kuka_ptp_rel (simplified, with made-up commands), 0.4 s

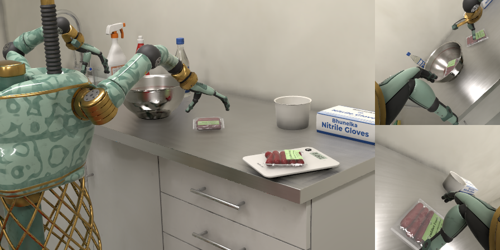R joints 121 -6 31 59 -70 -55 101, 561 -84 55, 15 10 -98, 73 -68 4, 81, tips 12 -26 94, 18 105 94, 4 106 95. L joints 151 70 78 129 101 92 -122, 324 215 185, 3 0 -100, -100 0 -3, 81, tips 13 10 103, 18 -89 104, 3 -89 105. Torso joints 658. Camera -809 -1564 588, 63 73 -28, 75 -66 -4

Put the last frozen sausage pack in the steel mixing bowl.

R: PTP_REL {A1 -3.31, A2 0.23, A3 -0.68, A4 1.11, A5 -3.77, A6 2.39, A7 3.97}
R: SET_thumb({thumb_x -0.1, thumb_y 6.7, thumb_z 4.0})
R: SET_index({index_x 0.0, index_y -4.8, index_z 3.0})
R: SET_middle({middle_x 0.0, middle_y -3.4, middle_z 2.2})
L: PTP_REL {A1 0.04, A2 -0.15, A3 0.04, A4 -0.16, A5 0.08, A6 0.05, A7 -0.02}
